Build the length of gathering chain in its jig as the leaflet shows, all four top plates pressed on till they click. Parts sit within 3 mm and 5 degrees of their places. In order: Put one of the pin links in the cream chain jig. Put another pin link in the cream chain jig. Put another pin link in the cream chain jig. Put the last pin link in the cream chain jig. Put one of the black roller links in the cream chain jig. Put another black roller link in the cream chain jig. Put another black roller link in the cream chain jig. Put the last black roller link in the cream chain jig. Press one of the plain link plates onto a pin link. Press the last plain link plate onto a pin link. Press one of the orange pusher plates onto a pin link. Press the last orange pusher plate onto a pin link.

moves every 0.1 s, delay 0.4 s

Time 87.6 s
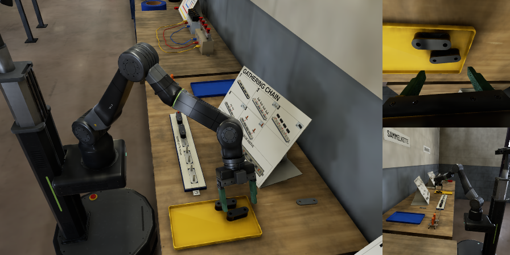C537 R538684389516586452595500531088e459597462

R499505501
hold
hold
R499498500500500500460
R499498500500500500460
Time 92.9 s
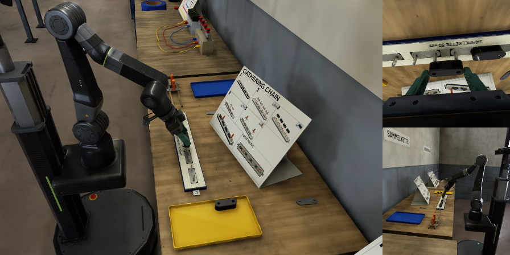C537 R497680468549587508483501598073e399573489

R499511501
R500509501
R500505500
hold
hold
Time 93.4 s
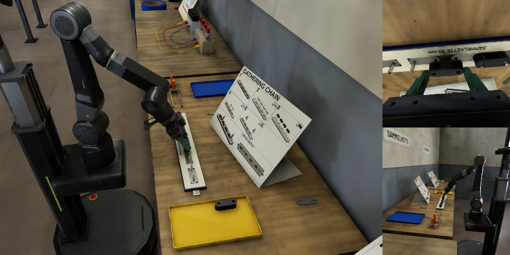C537 R497686468549587508483501599073e404573488

hold
hold
R500500500
hold
R500500500
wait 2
R500500500500500499514
R500500500500500499512
R500500500500500500500
hold
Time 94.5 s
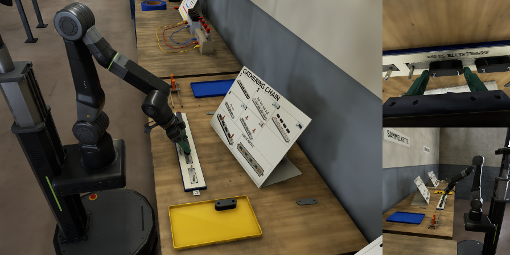C537 R497688468549587508483500598073e406573488

hold
hold
hold
hold
R500493500
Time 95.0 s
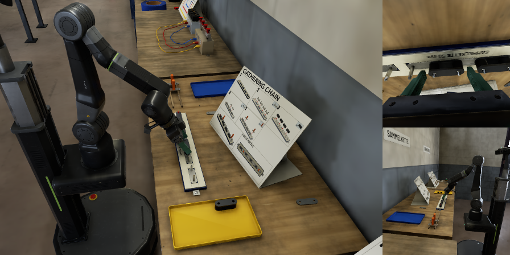C537 R497689468550586509483500598085e406573488

R500485499500501500500
R502478494500504500500
R505476488500507500503
R509481481500512500500
R512488475500516500500
R513493472500518500500
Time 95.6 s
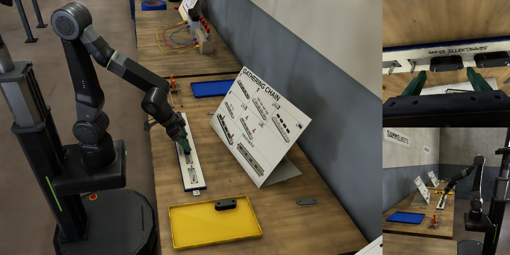C537 R498683467550586507485500599085e401573488

R514495472500518500500
R513497472500518500500
R513497472499518500500
R513498472499518500500
R513498473500518500500
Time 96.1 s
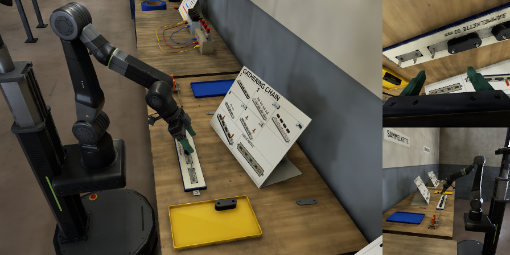C537 R504676454549587493514500599088e405573487

R512498473500518500500
R512498472500518500500
R513499472500518499500
R513500472499518499500
R512500472499518500500
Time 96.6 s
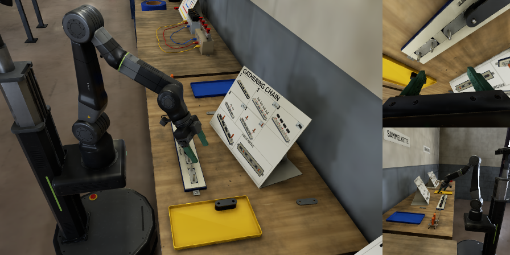C537 R511675438543587477547500588088e415574485

R512500473500518500500
R512501473500518500500
R512501472500517500500
R513501472500517500500
R512502473500518500500
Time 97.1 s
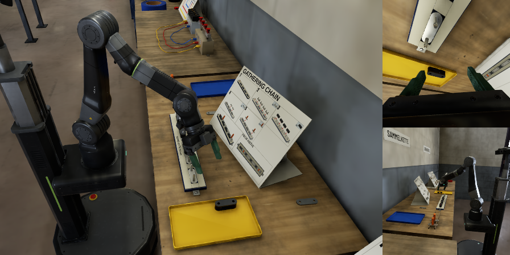C537 R518675423533587464574500567088e428578480

R512503473500518500500
R512504473499517500500
R511506477499515500500
R508509481500513500500
R505510487500509499500
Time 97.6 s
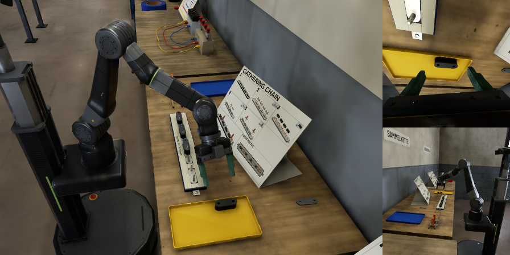C537 R526677407519588455593500538088e443585473

R502510494500504499500
R500506499
hold
hold
hold
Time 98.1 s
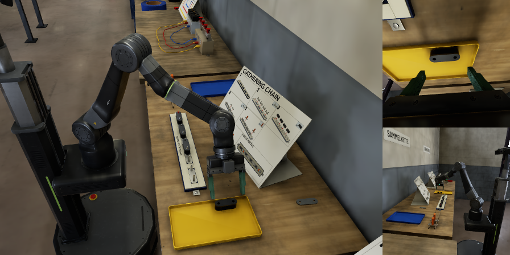C537 R530682398509588453598499518088e453591468

hold
hold
R498498501
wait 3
R498504502500501500500
R498510502499501501500
R498514501
R498515501
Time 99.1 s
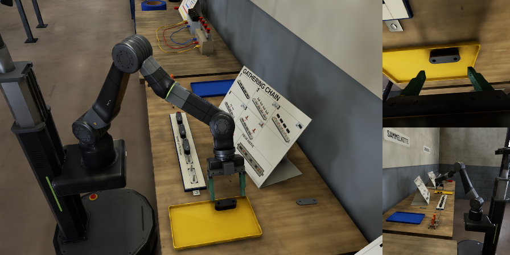C537 R530683397510587452598499518088e453592467

R498514501
R498511501
hold
R499500501
hold
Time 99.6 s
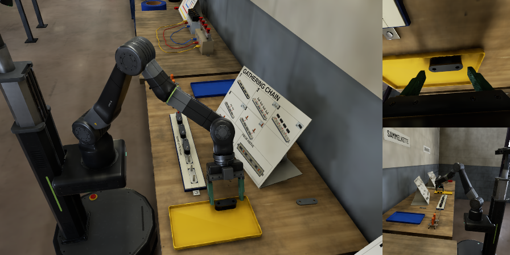C537 R530690398508587452598501518088e456594467

R499499501500500500460
R499498500500500500460
R499498500500500500460
R499499501
R499499501500500500460
R499499501500500500490
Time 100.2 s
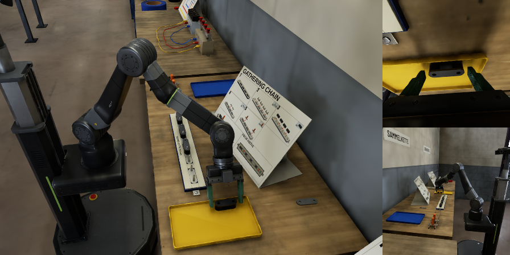C537 R530692398508587452598501518088e457594466

R499499501500500499490
R499499501500500499490
R499499501500500500500
hold
hold
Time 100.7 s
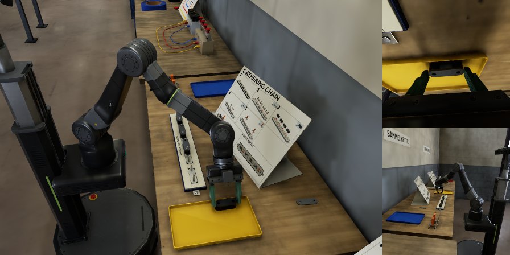C537 R530692398508587452598500518073e457594466

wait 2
R499492501
R499484501
R496476504500497500500
R493474509500492500500
R491477514500487500500
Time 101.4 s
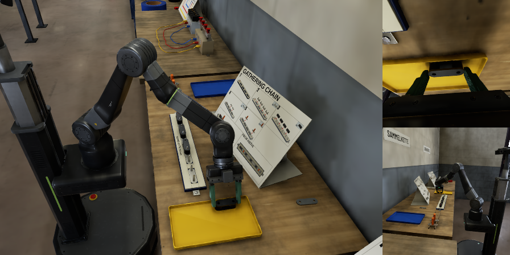C537 R530691398508587452598501518073e456594466

R489483517500484500500
R488488519500483500500
R487490519500483500500
R487491519500482500500
R488492519500482500500
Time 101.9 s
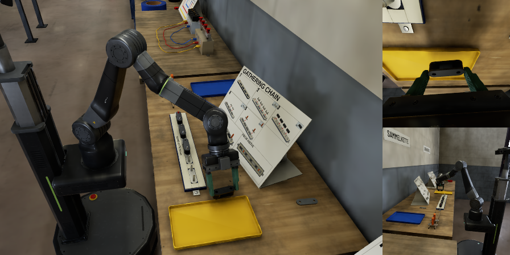C537 R526679403517587454594500535073e446586471

R488493519500483500500
R488494519500483500500
R488494519500482500500
R488494518501482500500
R488495518501482500500
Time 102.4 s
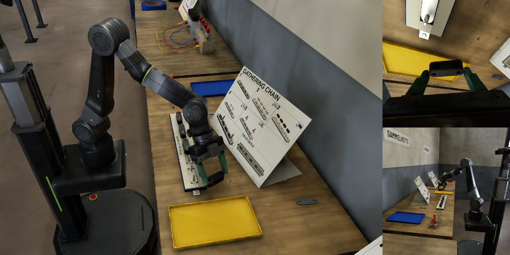C537 R520675413531587462577501564073e432580476

R488495519500482500500
R487496519500482501500
R488497519500483501500
R488498519500483500500
R488498519500482500500
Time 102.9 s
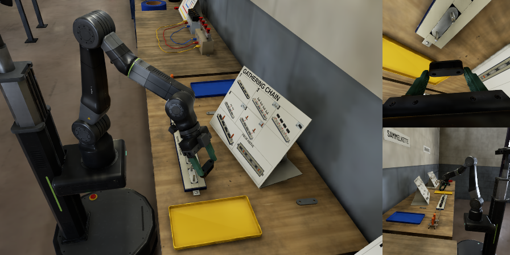C537 R514673424542587475550500587073e421576480

R488498518500482500500
R489499519500482500500
R489500519500482500500
R488502518500482501500
R489504516500484501500
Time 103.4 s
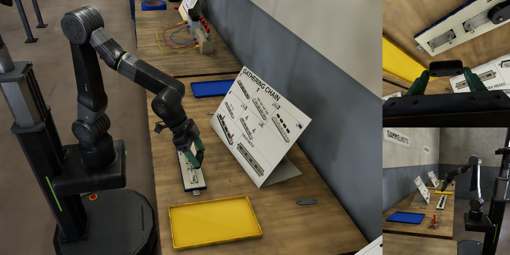C537 R507672434548587490518501598073e412574483

R491506514501487500500
R494509509501492500500
R497510505500496500500
R499507502
R499502501500499500500
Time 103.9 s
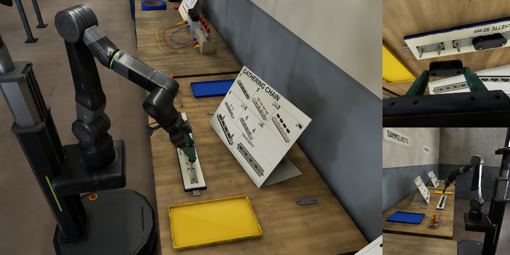C537 R502674443548588506487500599073e408573484

hold
hold
hold
hold
R500499500
